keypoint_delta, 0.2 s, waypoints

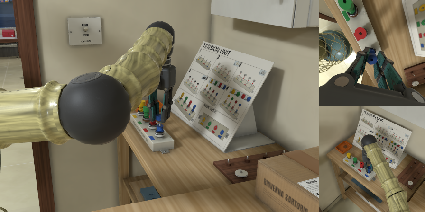R 4 376 1010, 1 100 0, 93 -1 -37, 23. Camera 443, 0 33 94, 100 0 0

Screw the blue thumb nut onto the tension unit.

R500502501520500491477501508
